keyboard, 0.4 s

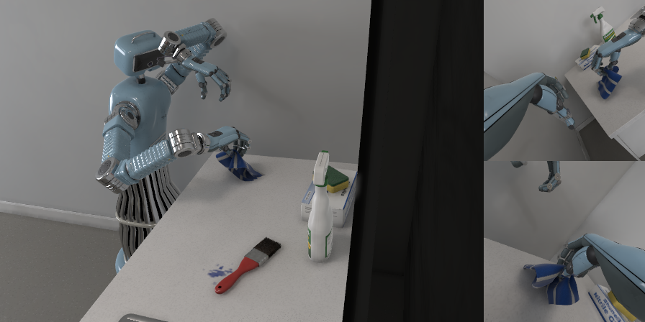R -75 657 1243, 24 95 22, 70 -32 64, 0, tips 15 76 127, 26 90 128, 8 92 128, -11 91 122, -28 93 106. L -153 535 1463, 0 100 0, -92 0 40, 59, tips 16 -51 128, 25 -127 127, 7 -127 127, -11 -128 123, -27 -131 106. Camera 758, -4 49 87, 100 8 0

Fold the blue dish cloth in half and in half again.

R> a10 f8 s11 i1 q2 l1
